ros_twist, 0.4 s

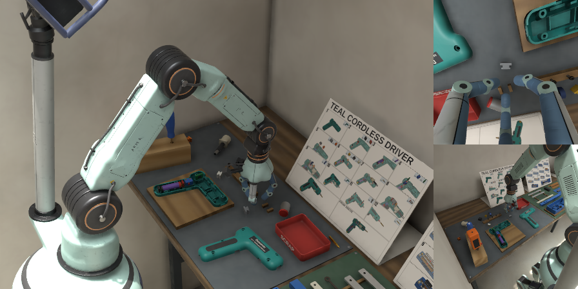R 454 -1 55, 0 0 -100, 72 69 1, 31, tips 0 -20 143, 22 12 147, -22 12 146. Base. Camera -339 -1124 1263, 41 69 -59, 86 -51 0

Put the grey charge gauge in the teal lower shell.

twist: {linear: {x: -0.007, y: 0.001, z: -0.012}, angular: {x: 0.00, y: 0.00, z: 0.00}}
gripper: {position: 0.033}
thumb: {thumb_x: 0.000, thumb_y: 0.000, thumb_z: 0.000}
index: {index_x: 0.000, index_y: 0.000, index_z: 0.000}
middle: {middle_x: 0.000, middle_y: 0.000, middle_z: 0.000}
cmd_vel: {linear: {x: 0.000, y: 0.000}, angular: {z: 0.000}}
